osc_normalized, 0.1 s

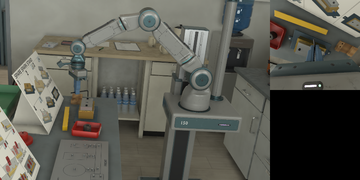R 60 -595 122, 0 0 -100, -88 -48 0, 4. Base. Camera 1677 -465 734, -94 9 -34, 6 99 9

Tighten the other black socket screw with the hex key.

[-0.023, -0.003, -0.012, -0.009, -0.008, -0.010, 0.99, 0.000, 0.000, 0.000]
